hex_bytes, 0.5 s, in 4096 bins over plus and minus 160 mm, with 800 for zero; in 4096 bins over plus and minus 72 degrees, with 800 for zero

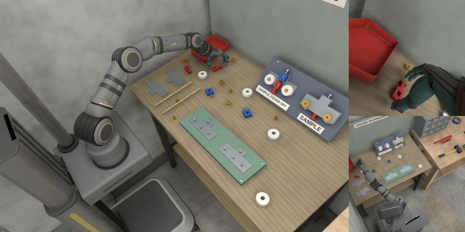R 54 862 981, 0 100 0, 94 0 34, 62, tips 13 2 104, 18 76 105, 4 77 105. Base. Camera 891, -13 77 62, 99 17 0

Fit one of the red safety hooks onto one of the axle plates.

7F680A8798008008007628028678007FF77D800801796800800800800
